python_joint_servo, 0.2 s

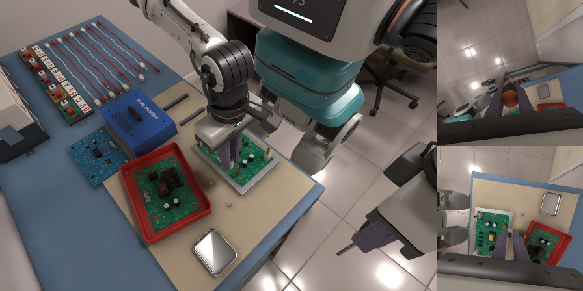R joints 99 -1 -94 82 100 -87 -7, 415 82 124, 0 0 -100, 100 0 0, 16. L joints 142 64 -125 103 113 -99 114, 406 362 253, -1 0 -100, 98 -18 0, 29. Torso joints 324. Base. Camera 615 302 614, -35 -45 -82, -74 67 -5
right.servo_j([1.732, -0.023, -1.647, 1.430, 1.738, -1.510, -0.130])
right.gripper.move(0.016)
left.servo_j([2.479, 1.117, -2.178, 1.797, 1.979, -1.723, 1.987])
left.gripper.move(0.029)
torso.move(0.324)
base.move(0.000, 0.000, 0.000)

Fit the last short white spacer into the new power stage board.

right.servo_j([1.757, -0.024, -1.629, 1.482, 1.765, -1.523, -0.076])
right.gripper.move(0.000)
left.gripper.move(0.000)
